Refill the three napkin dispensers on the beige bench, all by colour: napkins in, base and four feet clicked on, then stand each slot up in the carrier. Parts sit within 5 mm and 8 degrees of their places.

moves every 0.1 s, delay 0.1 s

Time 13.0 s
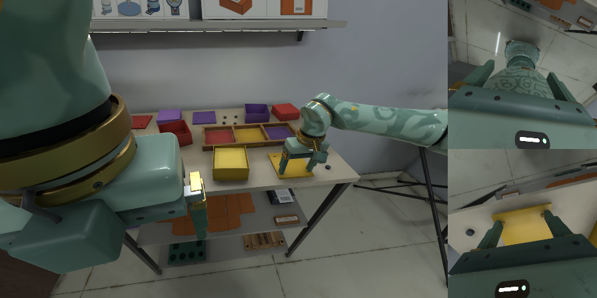C540 R560604341500600500401500488087e615541295 L478551268501600501598499522110e406490259 E487540

R499482499
R490469500500501500500
R479462500500502500500
R467465500500502500500
R458472501500502500500
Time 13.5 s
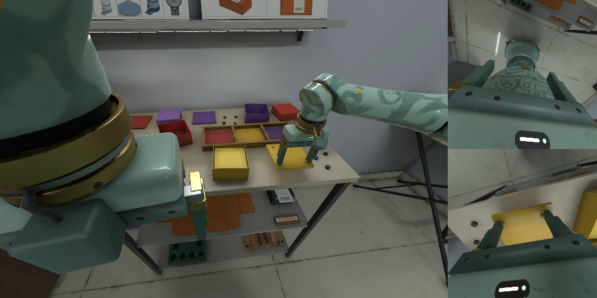C540 R554591341500600500401500489087e613536296 L478551268501600501598499522110e406490259 E487540

R453482501500503500500
R450488501500503500500
R449494500500502500500
R448497501500502500500
R448500501500502501500
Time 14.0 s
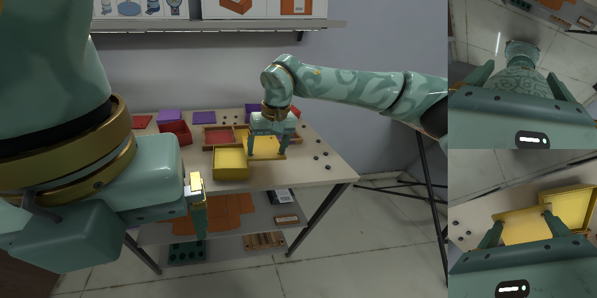C540 R529584341501600500400501494087e595531308 L478551268501600501598499522110e406490259 E487540

R449500501500502501500e457504516
R454500500501502501500e462505512
R462500500501502500500
R478499500
hold
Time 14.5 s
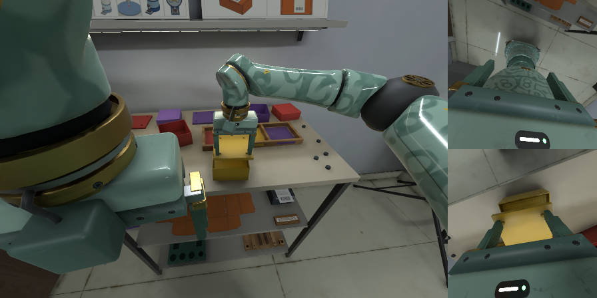C540 R506584342501600500400501498087e574532315 L478550268501600501598499522110e407490259 E487540

hold
R501500500500500501500
hold
R500500499
R500503495502500498500
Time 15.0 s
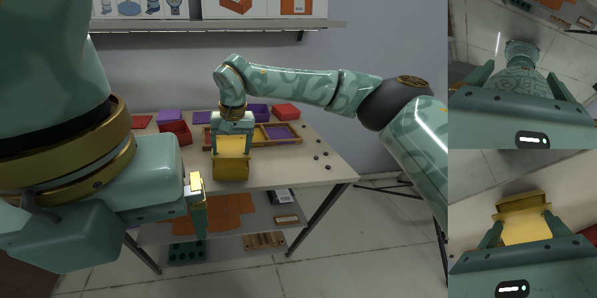C540 R505584342500600500400500498087e572532316 L478550268501600501598499522110e407490259 E487540

R499506490503500497500
R498507487503500496500
R498507488503500496500
R498506493
R499506497
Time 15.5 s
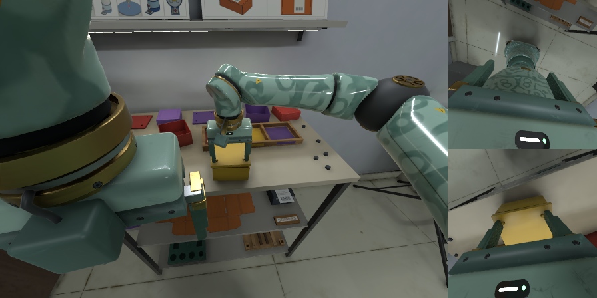C540 R504587337506600505400506498087e571532316 L478550268501600501598499522110e406490259 E487540

R500506499
R501505500
R502502501
R502500502
R503500502
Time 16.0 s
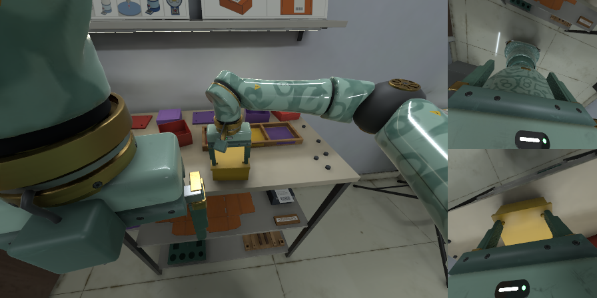C540 R505590337505600505400506498087e571533316 L478550268501600501598499522110e406490259 E487540

R503500502
hold
R501500501499500501500
R501500500498500502500
R501501500498500502500
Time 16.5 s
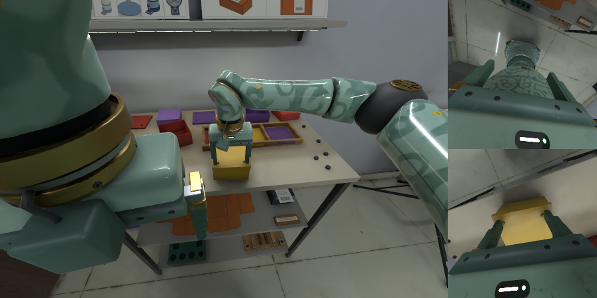C540 R506590338505600503400505498087e572534316 L478550268501600501598499522110e406490259 E487540

R501501500499500502500
R500501500498500502500
R500501500
R501501500498500501513
R501501500499500501500
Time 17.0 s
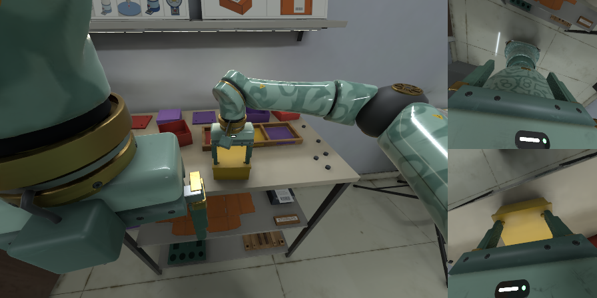C540 R506591339501600501400501497087e573535316 L478550268501600501598499522110e406490259 E487540

hold
hold
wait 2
R500494500
R500489503
R498490517
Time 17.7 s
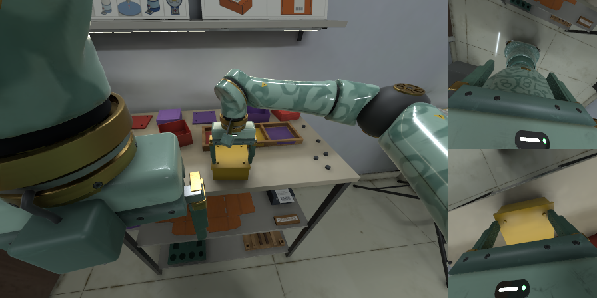C540 R506589339500600500400500498100e574535316 L478550268501600501598499522110e406490259 E487540

R496496529500500500460
R497505524500500501460
R498511510501500501460
R500510501501500500476
R500505499
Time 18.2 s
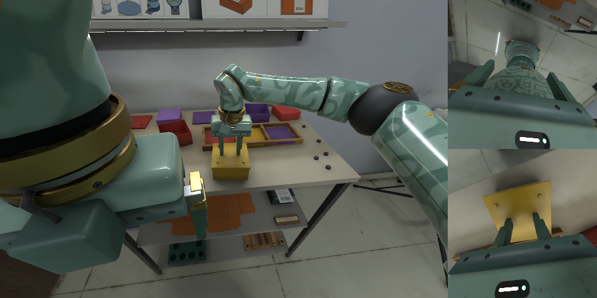C540 R505591348500600500400500498036e570535316 L478550268501600501598499522110e406490259 E487540

R500504500
R500505500
R500506500
R500508500
R501509500
R501510499
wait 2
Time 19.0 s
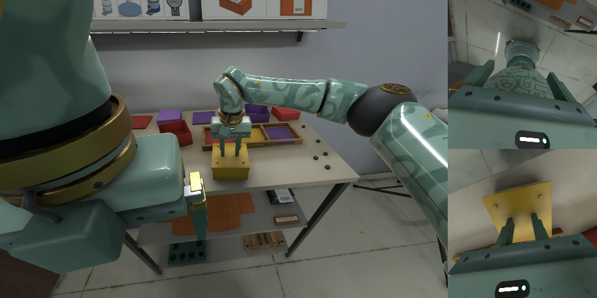C540 R505591348500600500400500498036e570535317 L478551268501600501598499522110e406490259 E487540

R500495500
R504483500499501500526
R521477504500506500500
R541482506500511500500e532495493
R553489509500513500500
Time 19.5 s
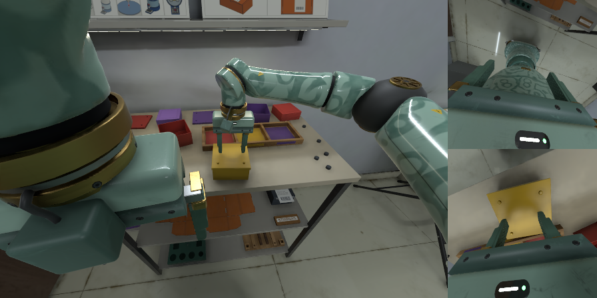C540 R508586348500600500400500501062e573532315 L478550268501600501598499522110e407490258 E487540

R556495510500513500500
R555497510500514500500
R555497509500514500500
R555497509500513500500
R555499509500513499500
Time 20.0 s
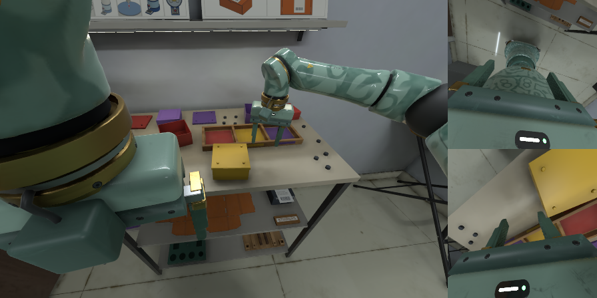C540 R536583354499600500403499525062e593532309 L478550268501600501598499522110e406490259 E487540

R554500510500514499500
R554501510500514500500
R555503510500513500500
R555505509500513499500
R554508509500513499500
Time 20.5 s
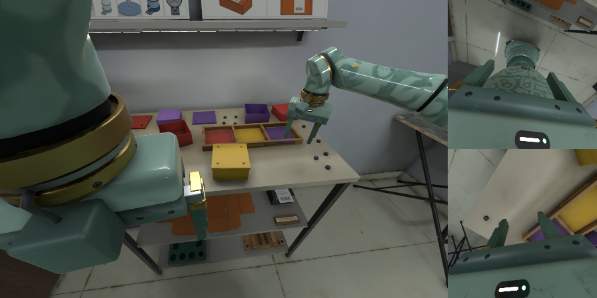C540 R565583359499600500412499547062e607533300 L478551268501600501598499522110e406490259 E487540

R552511509500514500500
R551516509500514500500
R548520509500513500500
R538524507500511499500
R525525504501509499500
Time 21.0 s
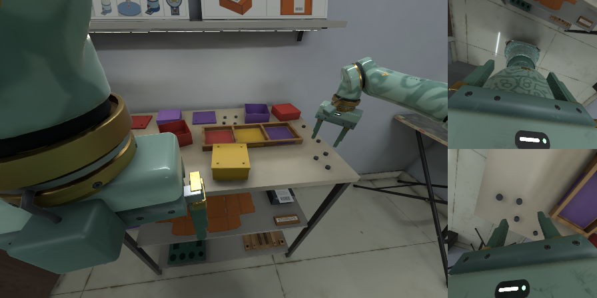C540 R592590364499600500426500567062e614537295 L478551268501600501598499522110e406490259 E487540

R512517502501506499500
hold
hold
hold
R500499500
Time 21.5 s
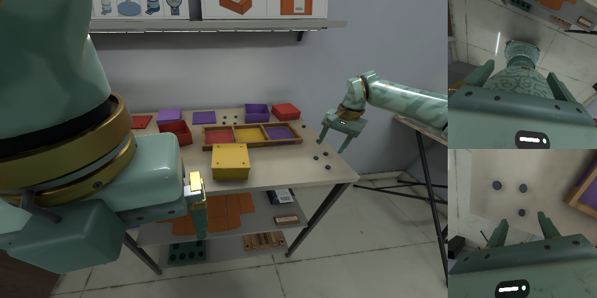C540 R599597365500600500432500574062e615540295 L478551268501600501598499522110e406490259 E487540

R500501500500500500466
R500511499
R500521498
R500521498
R500515499
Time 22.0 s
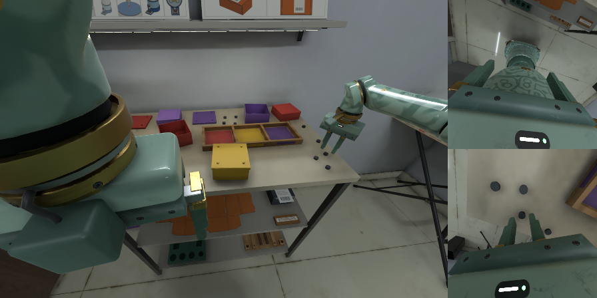C540 R599602365500600500432500574028e615541295 L478551268501600501598499522110e406490259 E487540

R500509499
R500505499
R500502500
hold
hold
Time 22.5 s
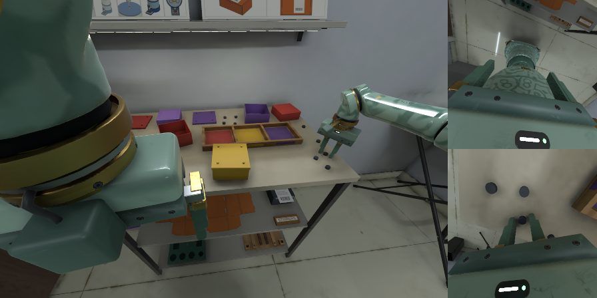C540 R599606365500600500432500574028e615543295 L478551268501600501598499522110e406490259 E487540

R500500500
R500498499500500501479
R500497499
hold
hold
hold
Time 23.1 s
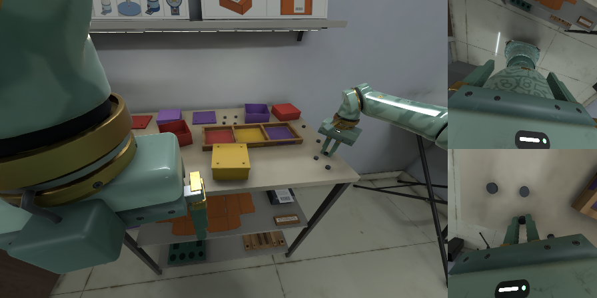C540 R599606364500600500432500574015e615543294 L478551268501600501598499522110e406490259 E487540

R500500500
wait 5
R500498499
hold
hold
hold
R500493500
R498484499
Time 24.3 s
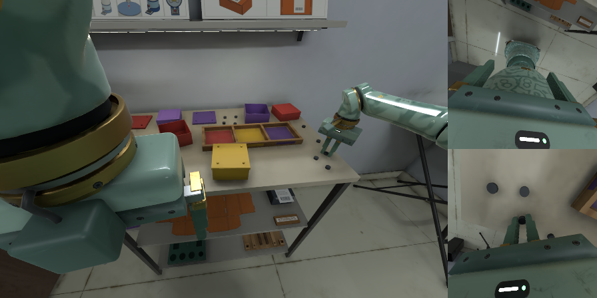C540 R599605364500600500432500574015e615543294 L478551268501600501598499522110e406490259 E487540

R488471498
R475462497
R462462497
R453470496
R449479495
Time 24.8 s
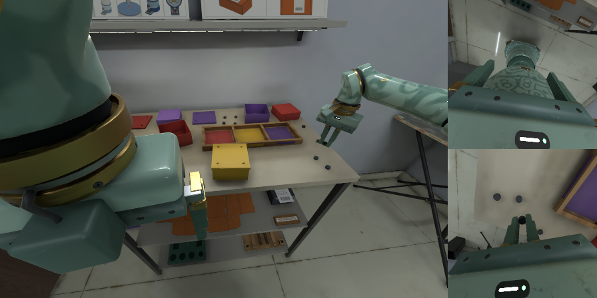C540 R589591364500600500432499574015e613537296 L478551268501600501598499522110e406490259 E487540

R446485495
R445489495
R444493495500499500500
R444497495
R444499495
